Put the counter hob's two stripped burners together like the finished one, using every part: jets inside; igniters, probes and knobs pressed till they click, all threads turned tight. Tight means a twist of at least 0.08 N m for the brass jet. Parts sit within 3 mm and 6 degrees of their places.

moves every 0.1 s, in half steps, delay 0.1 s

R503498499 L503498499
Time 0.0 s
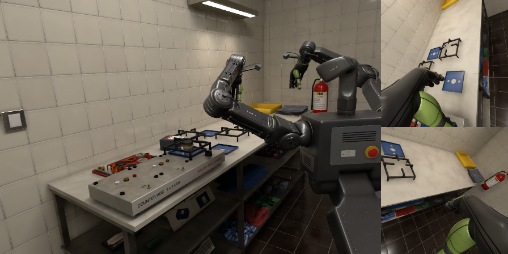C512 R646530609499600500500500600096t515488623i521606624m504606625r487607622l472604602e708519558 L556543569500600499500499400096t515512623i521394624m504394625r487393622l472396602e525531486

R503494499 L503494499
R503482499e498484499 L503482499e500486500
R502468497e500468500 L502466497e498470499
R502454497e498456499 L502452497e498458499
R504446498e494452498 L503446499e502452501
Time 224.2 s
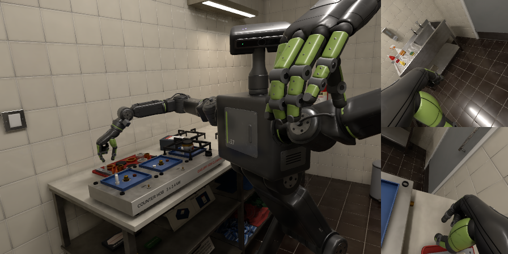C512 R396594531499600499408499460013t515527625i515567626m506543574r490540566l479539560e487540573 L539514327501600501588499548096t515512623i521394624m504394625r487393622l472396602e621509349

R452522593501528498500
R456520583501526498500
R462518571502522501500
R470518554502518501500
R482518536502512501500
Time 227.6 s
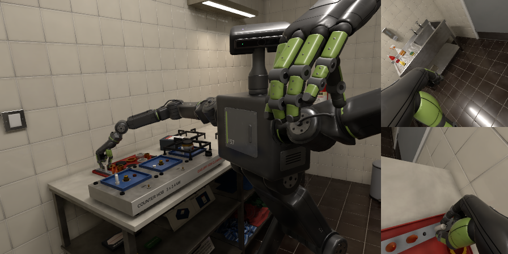C512 R383612557500600501401500486002t515534625i516559626m506543574r490540566l479539560e480547568 L539514327501600501588499548096t515512623i521394624m504394625r487393622l472396602e621509349

Rt500503499i500497499
Rt501507497i501493497m500500498r500500498l500500499
Rt501511496i502489496m500500497r500500497l500500497
Rt501512496i502488496m500500497l501500497
Rm500500497r500500497
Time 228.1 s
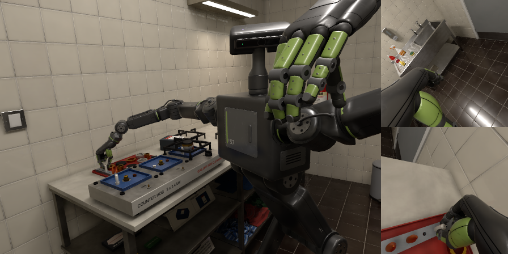C512 R383612557500600501401500486000t515536624i516558626m506543572r490540564l479539557e480547568 L539514327501600501588499548096t515512623i521394624m504394625r487393622l472396602e621509349

Rm500500497r500500497l501501498
Rm500500497l500500498
Rm500500497r500500497l500500498
Rm500500497l500500498
R500494500m500500497r500501497l500501498
R500478500
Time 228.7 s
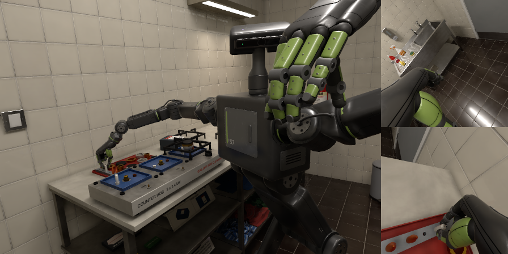C512 R383612557500600501401500486000t515536624i516557626m507544567r490540560l479540554e480547568 L539514327501600501588499548096t515512623i521394624m504394625r487393622l472396602e621509349

R503458499m500500497r500501498l500501498
R510436495500494500500
R521426490500486500500
R546432477500478500500t502512496m500501499r500501499l500501499
R572448465500474500500
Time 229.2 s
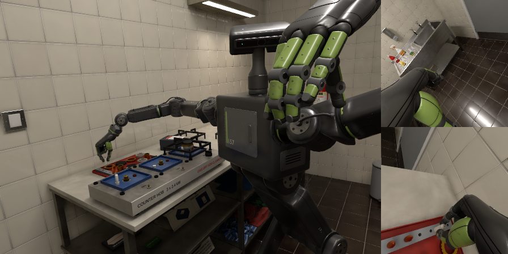C512 R385601556500600501402500482000t515536624i516557626m507544564r490541557l478541552e483543571 L539514327501600501588499548096t515512623i521394624m504394625r487393622l472396602e621509349

R588466459498472499500e568466534
R595478456498470499500r499501499
R594482453498470499500
R596484454498472499500
R594486453498472499500
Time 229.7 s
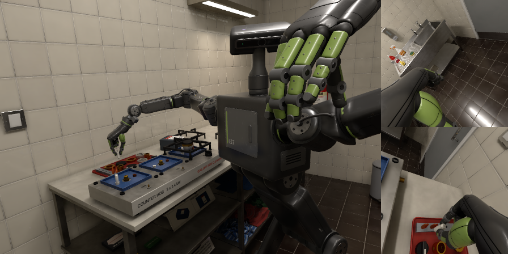C512 R409591544499600501411500455000t515536624i516558626m507545563r490542556l478542551e503532579 L539514327501600501588499548096t515512623i521394624m504394625r487393622l472396602e621509349

R594486453498472499500
R595486452498470499500
R594488453498470499500e559492507
R594490453499472497500e558498506
R591494454499472497500e553498503
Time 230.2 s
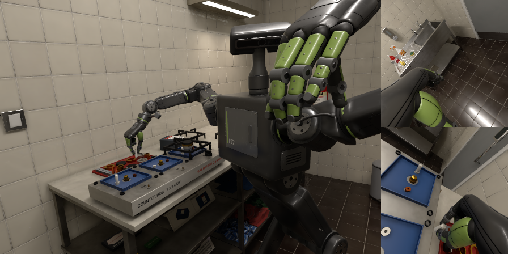C512 R435588532499600500425499433000t515536624i516558626m507545563r490542556l478542551e520528582 L539514327501600501588499548096t515512623i521394624m504394625r487393622l472396602e621509349

R580502461498474499500
R562510471498478499500
R536518480499486497500
R516524489499492497500
R506518494
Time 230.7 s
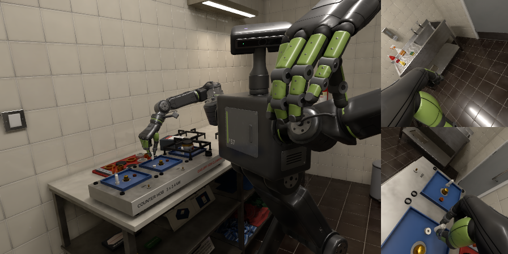C512 R451590524500600500439500421000t515536624i516558626m507545563r490542556l478542551e527528582 L540514327501600501588499548096t515512623i521394624m504394625r487393622l472396602e621509349

hold
hold
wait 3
R496500500
hold
R496500500
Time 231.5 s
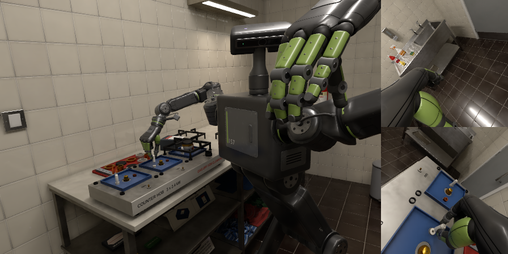C512 R451592524500600500440500420000t515536624i516558626m507545563r490542556l478542551e527528582 L539514327501600501588499548096t515512623i521394624m504394625r487393622l472396602e621509349

hold
hold
R500500500
R500504500499500502500
R500506500497500505500
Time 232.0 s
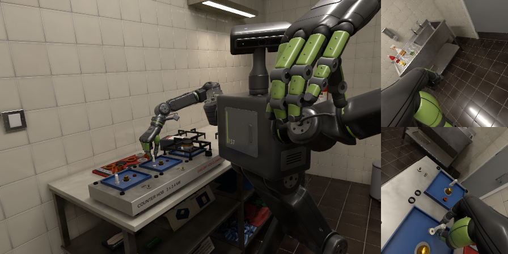C512 R451592524500600499440500420000t515536624i516558626m507545563r490542556l478542551e527528582 L539514327501600501588499548096t515512623i521394624m504394625r487393622l472396602e621509349

R499506502497500505500
R501506503498500503500
R500506500
R500506500499500502500
R498508499
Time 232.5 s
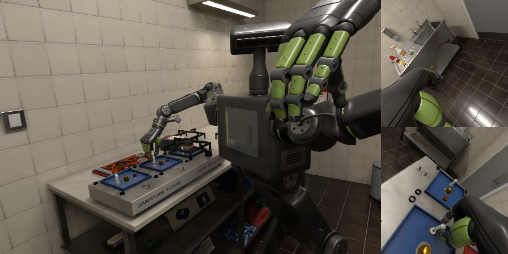C512 R452594524497600498440496420000t515536624i516558626m507545563r490542556l478542551e528529582 L539514327501600501588499548096t515512623i521394624m504394625r487393622l472396602e621509349

R498508499
R498510499
R500510500
R500508500
R498504499
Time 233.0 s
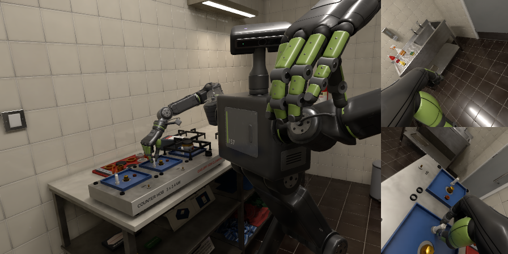C512 R452596524496600497440496420000t515536624i516558626m507545563r490542556l478542551e528529582 L539514327501600501588499548096t515512623i521394624m504394625r487393622l472396602e621509349

R498504499
hold
R498500499
hold
hold
hold
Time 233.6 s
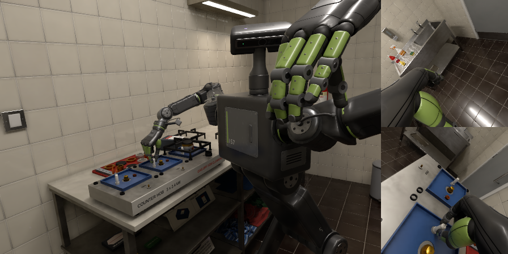C512 R452597524496600497440496420000t515536624i516558626m507545563r490542556l478542551e528529582 L539514327501600501588499547096t515512623i521394624m504394625r487393622l472396602e621509349

hold
hold
Rt501513496i502486495r500501500
R497506501t502516495i503482493
R499510502t502517494i503482492
R499512502
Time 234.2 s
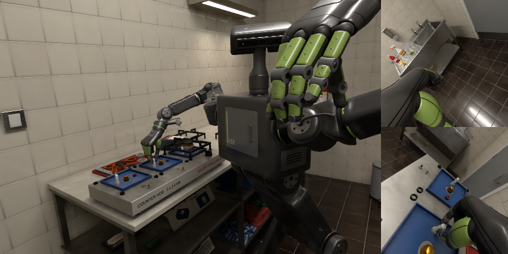C512 R451597524496600497440495420000t515536624i516557626m507545563r490543556l478542551e528529582 L539514327501600501588499548096t515512623i521394624m504394625r487393622l472396602e621509349

R499512502
R499514502
hold
R499514502
R499514502i503482493
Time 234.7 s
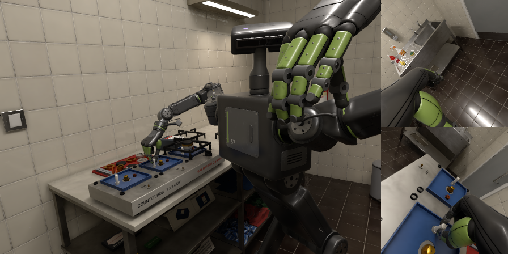C512 R452597524496600497440495420000t515536624i516557625m507545563r490543556l478542551e528529582 L540514327501600501588499547096t515512623i521394624m504394625r487393622l472396602e621509349

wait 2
R499506502
R500500500
R500498500
R500494500
hold
